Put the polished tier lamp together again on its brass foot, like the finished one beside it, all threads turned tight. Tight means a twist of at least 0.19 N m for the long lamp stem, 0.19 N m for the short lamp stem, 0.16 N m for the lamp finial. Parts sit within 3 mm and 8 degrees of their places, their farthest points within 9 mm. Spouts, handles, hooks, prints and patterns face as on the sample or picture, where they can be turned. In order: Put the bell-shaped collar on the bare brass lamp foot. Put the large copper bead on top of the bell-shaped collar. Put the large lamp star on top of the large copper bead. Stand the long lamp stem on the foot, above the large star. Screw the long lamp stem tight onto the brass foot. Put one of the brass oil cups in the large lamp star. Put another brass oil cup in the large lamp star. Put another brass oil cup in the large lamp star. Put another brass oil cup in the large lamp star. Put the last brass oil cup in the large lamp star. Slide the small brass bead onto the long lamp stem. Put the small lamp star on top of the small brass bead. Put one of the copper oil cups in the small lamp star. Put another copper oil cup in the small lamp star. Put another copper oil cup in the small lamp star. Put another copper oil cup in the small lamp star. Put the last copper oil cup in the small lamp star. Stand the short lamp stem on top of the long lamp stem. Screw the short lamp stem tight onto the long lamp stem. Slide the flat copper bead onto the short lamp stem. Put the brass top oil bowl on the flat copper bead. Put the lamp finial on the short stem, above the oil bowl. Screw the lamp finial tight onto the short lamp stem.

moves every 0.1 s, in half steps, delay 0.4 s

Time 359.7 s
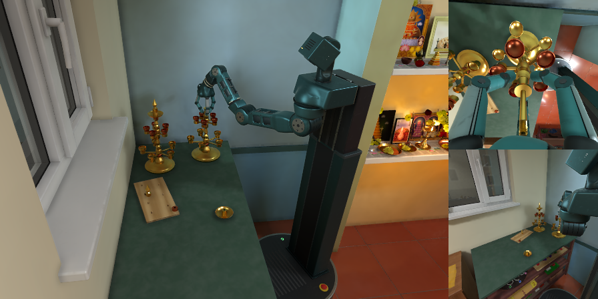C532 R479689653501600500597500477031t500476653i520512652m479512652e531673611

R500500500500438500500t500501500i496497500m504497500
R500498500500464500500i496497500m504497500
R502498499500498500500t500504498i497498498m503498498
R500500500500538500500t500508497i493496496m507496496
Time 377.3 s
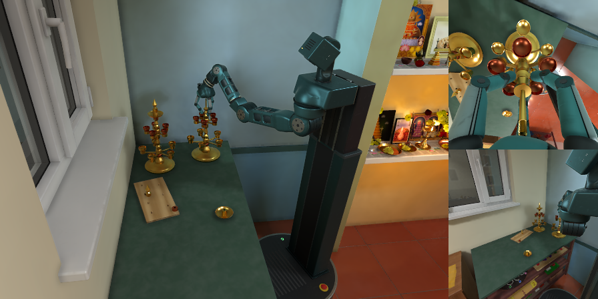C532 R479690653501600500600499503031t500476652i521512652m480512653e532671613

Rt500504500i496498500m501499499
R500502500500520500500t500501499i499499499m503498498
R501500502500558500500t500504498i495497497m507496496
R500502500500582500500t500507497i491495495m511494495
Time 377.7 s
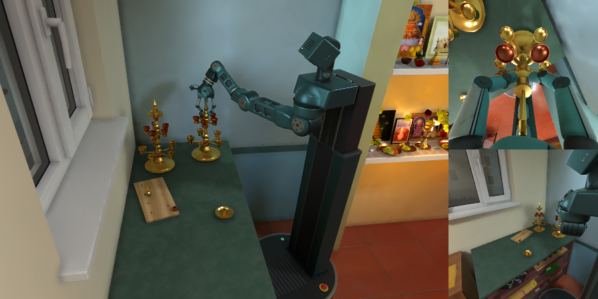C532 R479690653501600500581499558023t500480652i517510652m484509653e533657616

R502500499500596500500t500508496i491495495m512493494
R502500499500602500500t500506497i493496497m508495496
R500500500500606500500t500501499i498499499m502499499
R500500500500596500500t500499500i501501500m499501500
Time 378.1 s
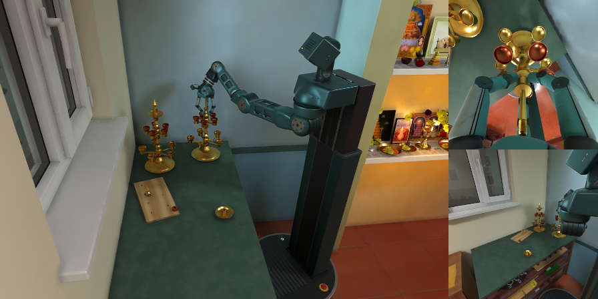C532 R479690653500600500592500540020t500481652i516509652m485509652e533660616

R500500500500556500500t500498500i502501500m498501500
R500500500500508500500t500497500i502501500m498501500
R500500500502452499500t500497500i503501500m498501500
R502500499502412499500m497501500
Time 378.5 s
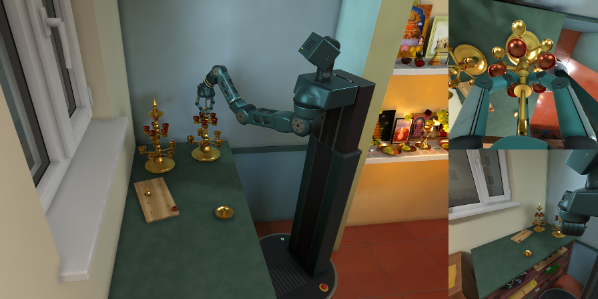C532 R479690653500600500595500468020t500481652i516509652m484509652e532673612

R500498500500396500500t500498500i503501500m497502500
R501498502498396501500t500503501i498499501m503498500
R500498500498408501500
R500500500498422501500t500504500
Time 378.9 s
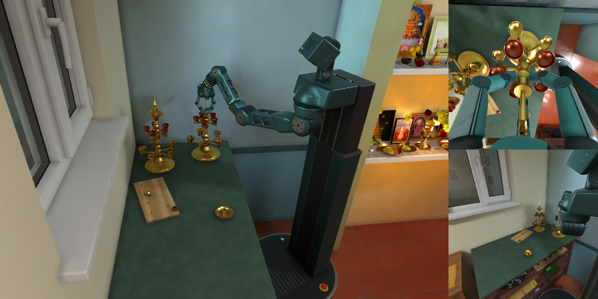C532 R479690653500600500597500474026t500477652i518510652m482510653e531674611

R500500500500436500500t500506500i495497500m504498500
R502500499501464502500t500504498i496498498m504498498
R500500500501498502500t500506497i493496496m508495496
R501500502500540500500i492495495m508495495
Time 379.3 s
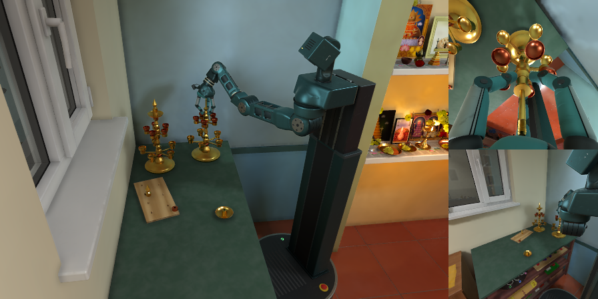C532 R479690653501600500590500543023t500479653i517510653m484509653e533663616

R500498500500570500500t500506497i493496496
R500498500500590500500
R500498500500600500500i493496496m508495496
R502498499500604500500t500503499i497498498m504498498
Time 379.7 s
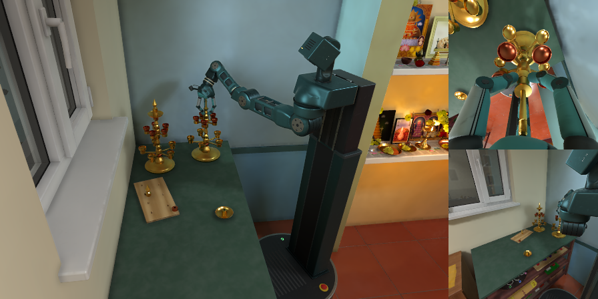C532 R479690653500600500582500558019t500481652i516509652m485509652e533655617

R502498499500606500500t500499500i500500501m501500500
R500498500500578500500t500499500i501501500m499500500
Rt500498500i502501500m499501500
R500500500502478499500t500498500m498501500
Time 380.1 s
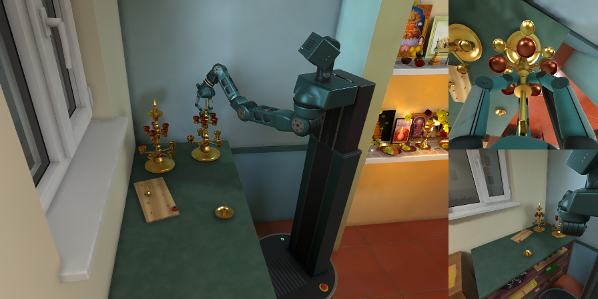C532 R479690653500600500600500496019t500482652i515509652m485509652e533669614

R500500500501430497500t500497500i503502500m497502500
R500500500499402498500
R503500501498394501500t500501500i500500501m499500500
R502500499499402503500t500505500i496498500m505497500
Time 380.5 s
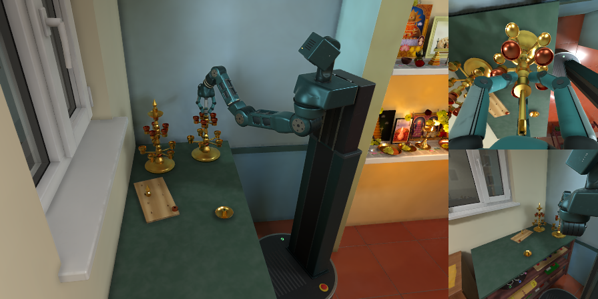C532 R479690653499600500589500455023t500479652i517510652m483510653e530675610

R500498500499416503500m505497500
R498498501500426500500t500499500i495497500m505497500
R500498500500450500500t500502499i498499499m502499499
Rt500506498i494497497m507496496
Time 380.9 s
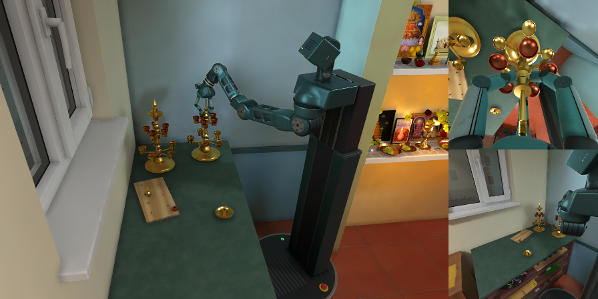C532 R479690653501600500598499522027t500478652i519511653m481511653e533668614

R500500500501520502500t500508496i491495494m509495494
R500500500500558500500t500506498i493496496m507496496
R500500500500580500500
R500498500500594500500t500505498
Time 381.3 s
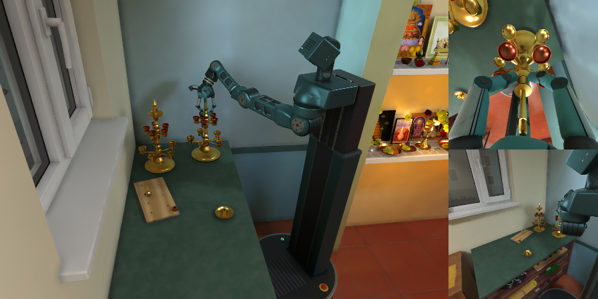C532 R479690653501600500579500562021t500480652i516509653m484509653e533653617

R502500499500604500500t500504499i495497498m505497498
R500500500500608500500t500501499i499499499m501499499
R500500500500598500500t500499500i501500500m499500500
R500500500502556499500t500499499i502501500m499501500
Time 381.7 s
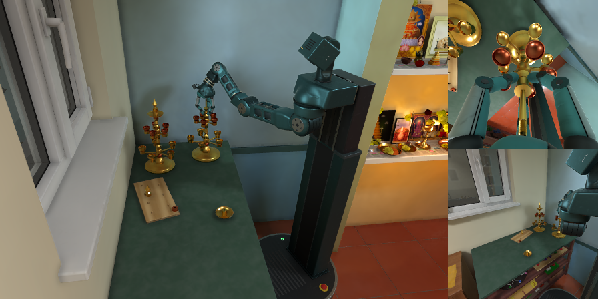C532 R479690653500600500597500524019t500481652i515509652m485509652e533664616

Rt500498500i502501500m499501500
R500500500t500498500i503502500m498501500
Rt500497500m498501499
Rt500498500
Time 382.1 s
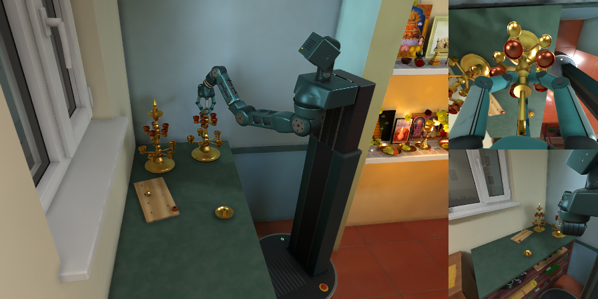C532 R479690653499600499589500455022t500480652i516509652m483510652e531674611

R499500498m498501500
Ri501501500
Rt500499500
R500500500500472500500i501501500m499501500
R500500500500430500500
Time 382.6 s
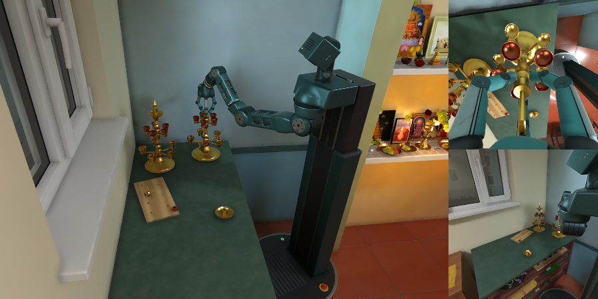C532 R479690654500600500588500453028t500477652i519511652m481511652e530675610

R503500501500402500500
R503498501498396501500
R500498500498404501500t500504500i497498500m504498500
R500498500498416501500
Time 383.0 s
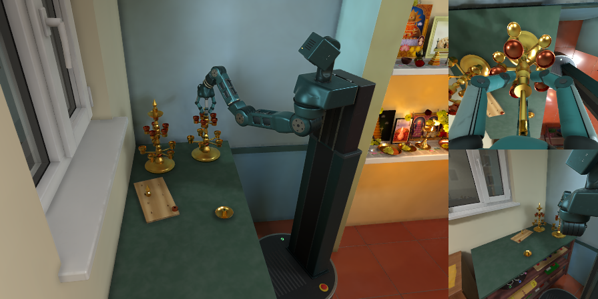C532 R479690653500600500594500466030t500476652i520512652m480512652e531674610

R498500501501426502500t500504500
R500500500501448502500t500504500i497498500m504498500
R500500500500480500500t500504500i497498500m504498500
R500500500500520500500t500499500i497498500
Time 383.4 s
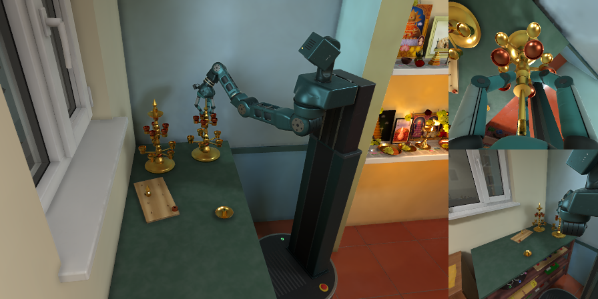C532 R479690653501600500593499536028t500478652i519511652m481511652e533665615

R500500500500558500500t500502499i498499499m502499499
R500500500500580500500t500506497i494497497m506496496
R500500500500594500500t500510496i491495495m510494494
R500500500500604500500t500506498i495497498m506496497
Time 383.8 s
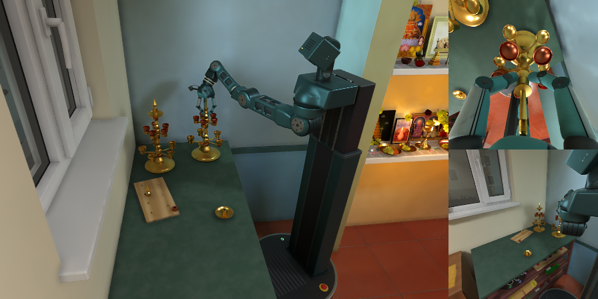C532 R479690653500600500580500560021t500481653i517510652m484509653e533653617

R499500498500608500500t500501500i499500500m501499500
R500500500500598500500t500498500i502501501m499501501
R500500500500556500500t500498500i502501500m498501500
R498500501502508499500t500497500i503502500m498501500
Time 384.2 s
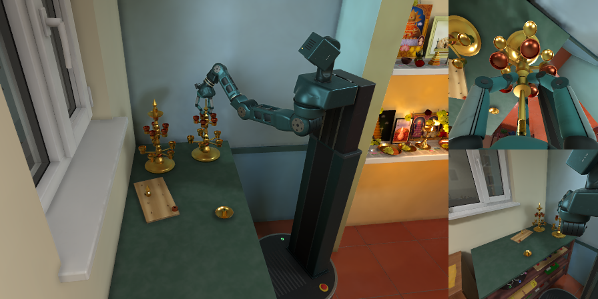C532 R479690653500600500600500506019t500481652i515508651m485509652e533668615

R500500500502452499500t500497500i503502500m498501500
R500500500499412498500t500497500i503502500m497502500
R503500501500396500500m496502500
R500500500498396501500t500504500i497498500m504498500
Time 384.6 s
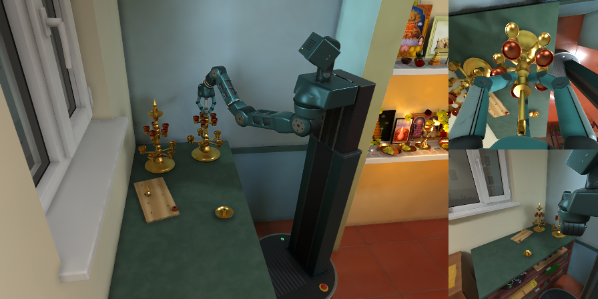C532 R479690653500600500589500454023t500479653i516510652m483510653e530675610

R500500500498408501500t500505500
R500498500499422503500t500505500m505497500
R500498500501436502500t500505500i496498500m504498500
R500498500500464500500t500502499i498499499m503498498
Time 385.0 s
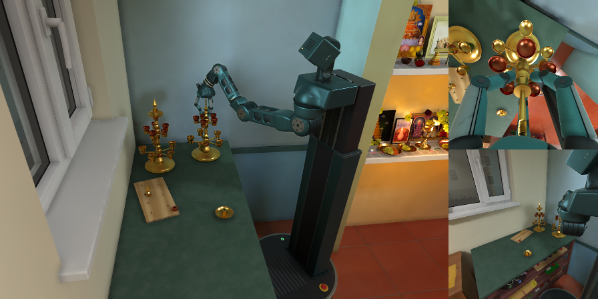C532 R479690653501600500599499512030t500476653i520511652m480512653e532670614

R500498500500498500500t500505497i494497497m508496496
R500500500500540500500t500506497i493496496m509495495
R500500500500570500500t500506497i493496496
R502498499500588500500
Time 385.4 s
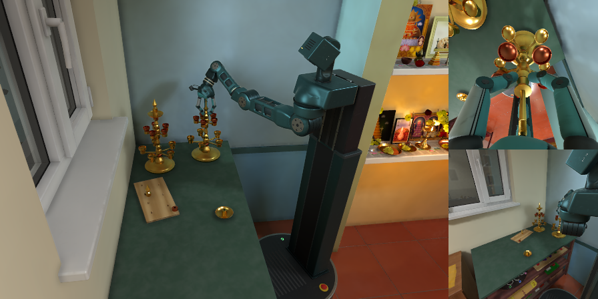C532 R479690653500600500579500561021t500481653i516509653m484509653e533656617

R500498500500600500500t500507497i493496496m509495495
R500498500502606499500t500504499i497498499m504498498
R499498498502608499500t500501500i501500500m499500500
R497498499501580502500t500499500i502501501m499501500
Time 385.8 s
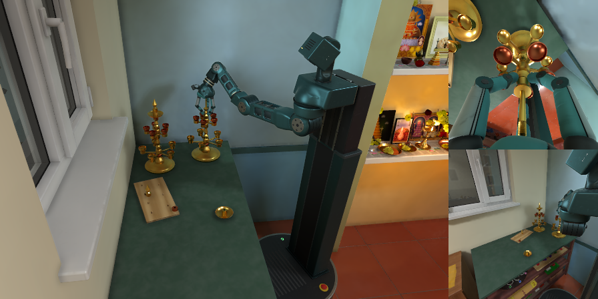C532 R479690653501600500595500532019t500481652i515509651m485509652e533662616

Ri502501500m498501500
R500500500500478500500t500498499i502501500m498501500
R502500499501428497500t500496500i503502500m497501500
R502500499501402497500t500497500
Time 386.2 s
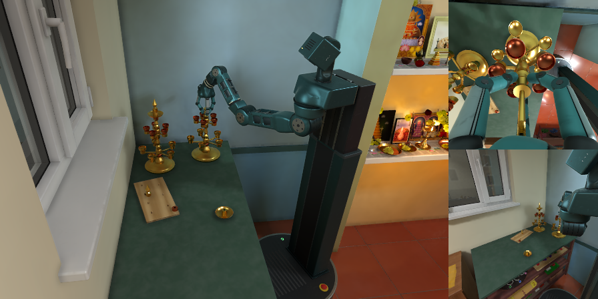C532 R479690653500600500592500460021t500480653i515509651m484509652e531674611

R500498500500394500500t500500501i501501501m499500500
R500500500498402501500t500505500i497498501m505497500
R501500502498416501500m505497500
R500500500498426501500t500506500i496497500m505497500
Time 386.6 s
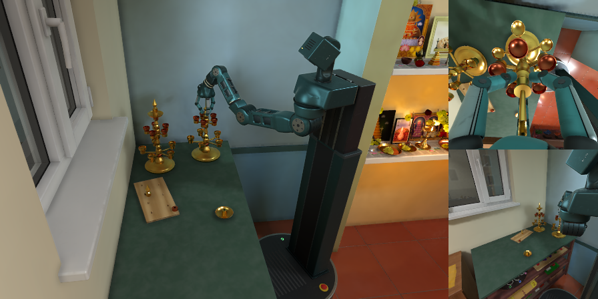C532 R479690653501600500599499484027t500477652i518511652m482511653e531673611

R500498500499448503500t500502499i498499499m502499499
R500498500501480502500t500504498i495497497m506497497
R501498502500520500500t500506497i492495496m508495495
R500498500500558500500i493496496
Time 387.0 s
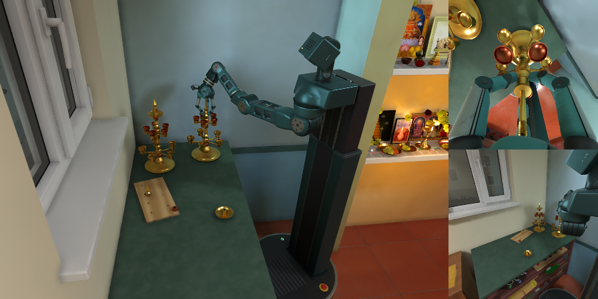C532 R479690653501600500587499549021t500480653i517510653m484509653e533661616

R500498500500582500500i493496497m509495496
R502498499502594499500t500507497i493496497
R499498498502602499500t500505498i495497498m507496497
R499498498500608500500t500502499i499499499m502499499
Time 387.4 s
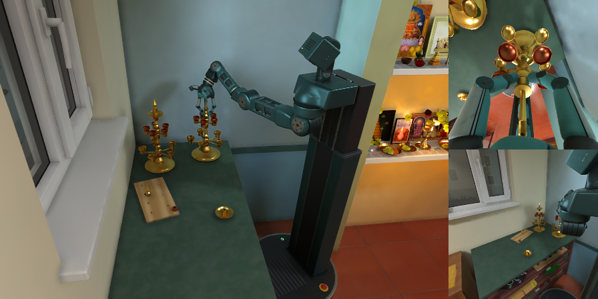C532 R479690653500600499585500553019t500481653i515509652m485509652e533656617

R500496500500598500500t500499500i501501500m499501500
R498496501500558500500i502501500m498501500
Rt500498500i502501500m498501500
R500500500502500499500t500498500i502501500m498501499
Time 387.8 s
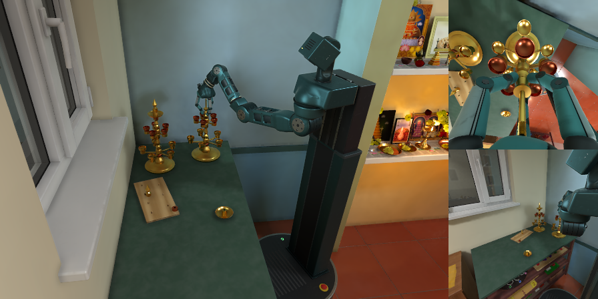C532 R479690653501600500599499487018t500481653i515508652m486508653e532671613

Rt500496500i504502500m497502499
R501502497500498500500i503502500
hold
hold
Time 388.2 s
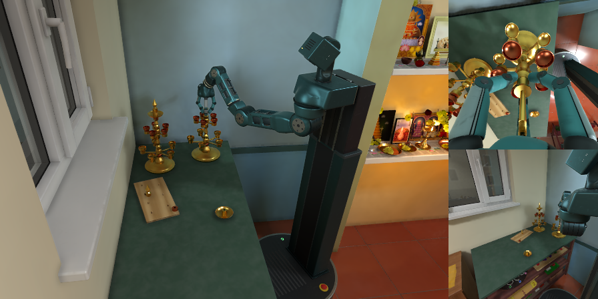C532 R479690654500600499588500453024t500479653i517510652m482510653e530674610

R500500500i501501500
hold
hold
R500500500500458500500
R500500500500414500500
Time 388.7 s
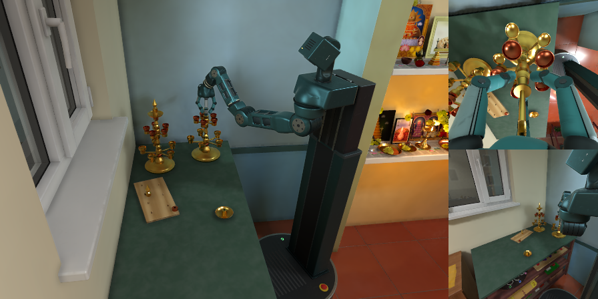C532 R479690653500600500589500454030t500476653i520511652m480512652e530675610

R503498501500394500500
R503498501500396500500t500504499i498499500m502499500
R500498500498406501500t500506499i497498500m504498500
R498498501499420503500t500506500
R500498500501432502500t500504500i496498500m504498500
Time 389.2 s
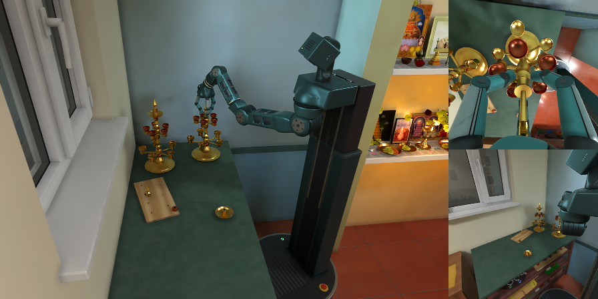C532 R479690653501600500598499482031t500476653i521512652m480512652e532673612

R502498499500458500500t500499500i496498500m504498500
Rm504498500
R502500499500500500500t500502499i499500499m501499499
R500502500500506500500t500514495i486492492m514492492
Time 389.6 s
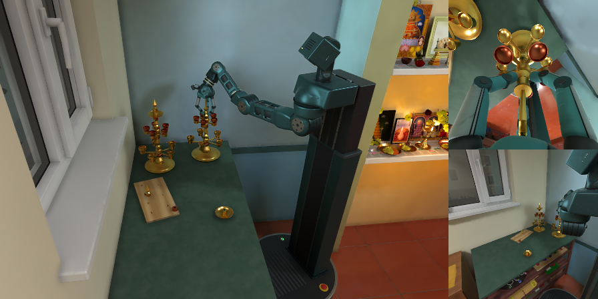C532 R479690653500600500588500548024t500480652i518511652m482510652e533660616

R500506500500516500500t500524488i474485482m526485482
R500508500500526500500t500529483i467481474m533481473
R501506502500544500500t500527483i468482475m532482474
R501504502500562500500t500529482i466481473m533481472
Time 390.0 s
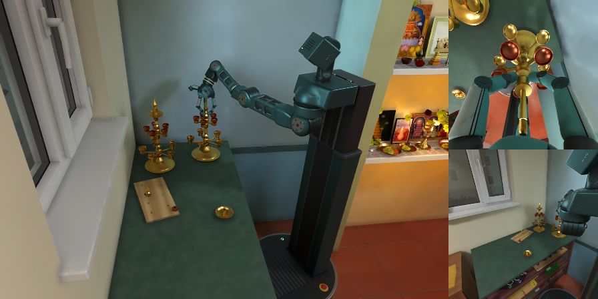C532 R479690653500600500578500563022t500480652i517510653m485509653e533653617

R501504502500570500500t500529482i466480472m534481472
R501502502500568500500
R501502502500544500500
R501502502500520500500
